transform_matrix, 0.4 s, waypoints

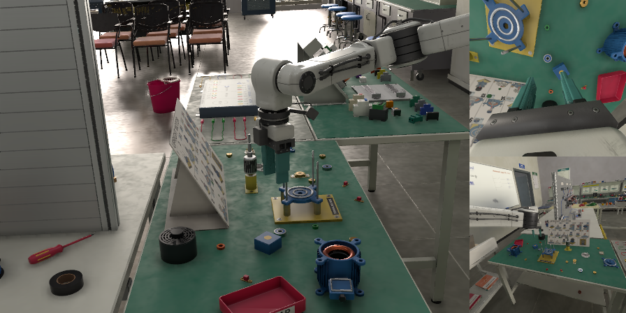R 917 -103 896, 0 1 -100, -41 91 1, 50. Base. Camera 1008 1014 1369, 0 -93 -36, -100 2 -5
matrix: -0.914 -0.405 -0.001 0.917 -0.405 0.914 0.005 -0.103 -0.001 0.005 -1.000 0.896; gripper: 0.050
base: 0.000 0.000 0.000

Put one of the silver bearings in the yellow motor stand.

matrix: -0.766 -0.642 0.007 0.909 -0.642 0.766 0.004 -0.105 -0.008 -0.002 -1.000 0.747
base: 0.000 0.000 -0.001
